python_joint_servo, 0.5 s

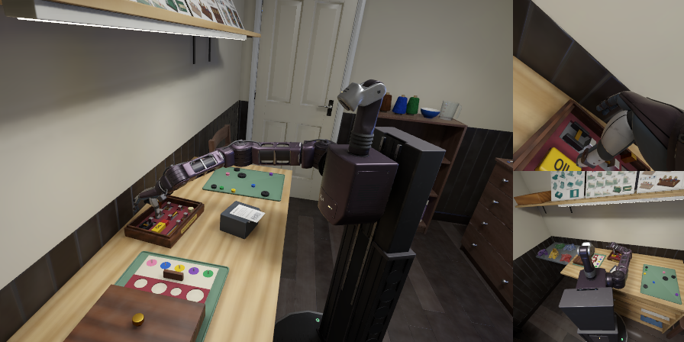R joints 84 26 -94 58 46 -63 74, 705 -207 74, 12 -6 -99, 87 -47 13, 74, tips 12 -3 104, 20 83 106, 5 84 105, -8 34 55, -18 33 50. Torso joints 652. Base. Camera 566 743 669, -24 -88 -41, -97 22 8
arm.servo_j([1.459, 0.459, -1.634, 1.007, 0.799, -1.095, 1.289])
arm.gripper.move(0.074)
arm.move_thumb(0.012, -0.003, 0.104)
arm.move_index(0.020, 0.083, 0.106)
arm.move_middle(0.005, 0.084, 0.105)
arm.move_ring(-0.008, 0.034, 0.055)
arm.move_little(-0.018, 0.033, 0.050)
torso.move(0.652)
base.move(0.000, 0.000, 0.000)

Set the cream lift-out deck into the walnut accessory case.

arm.servo_j([1.483, 0.505, -1.668, 1.200, 0.873, -0.990, 1.104])
arm.gripper.move(0.028)
arm.move_thumb(0.012, 0.022, 0.104)
arm.move_index(0.020, 0.060, 0.105)
arm.move_middle(0.005, 0.061, 0.105)
torso.move(0.651)
